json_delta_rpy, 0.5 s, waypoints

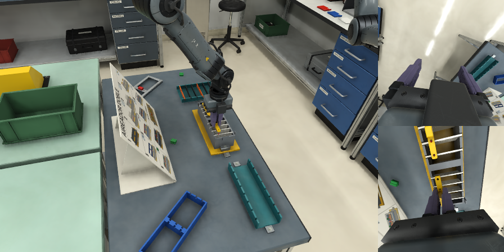R 40 -345 947, 0 0 -100, 32 95 0, 11. L 461 -53 1154, 0 0 -100, 0 -100 0, 94. Base. Camera 625 -867 1631, -61 42 -67, 55 83 1

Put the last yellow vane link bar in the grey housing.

{"right": {"position": {"x": 2.2, "y": 0.7, "z": -15.9}, "rotation": {"roll": 0.1, "pitch": 0.0, "yaw": -0.1}, "grip": 0.00}, "left": {"position": {"x": 0.0, "y": 0.0, "z": 0.1}}}
